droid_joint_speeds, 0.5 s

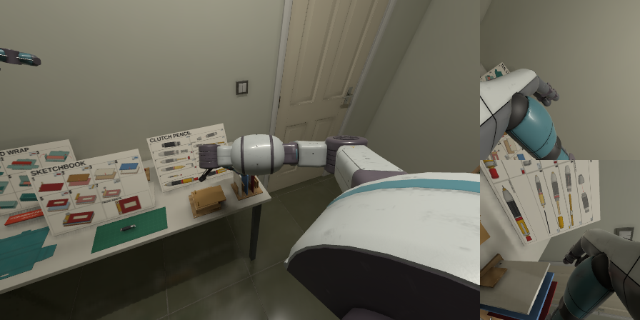R joints 56 60 -65 109 14 -103 45, 605 -499 197, -25 -67 -70, 94 -35 0, 83, tips 21 -13 152, 22 125 154, 9 55 93. L joints 63 13 -18 118 26 -89 98, 717 18 692, 47 -83 -30, -86 -51 4, 119, tips 21 14 152, 30 -130 154, 6 -130 154. Torso joints 568. Base. Head -42 38. Camera 92 -58 760, 58 -53 -62, -67 -74 0

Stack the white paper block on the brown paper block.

[-0.06, -0.04, -0.07, -0.09, -0.07, 0.11, 0.08, 0.30, 0.000, 0.000, 0.000, 0.000, 0.000, 0.000, 0.000, 0.000, 0.000, 0.00, 0.00, 0.00, 0.00, 0.00, 0.00, 0.00, 0.00, 0.000, 0.000, 0.000, 0.000, 0.000, 0.000, 0.000, 0.000, 0.000, -0.001, 0.000, 0.000, 0.000, 0.00, 0.00]
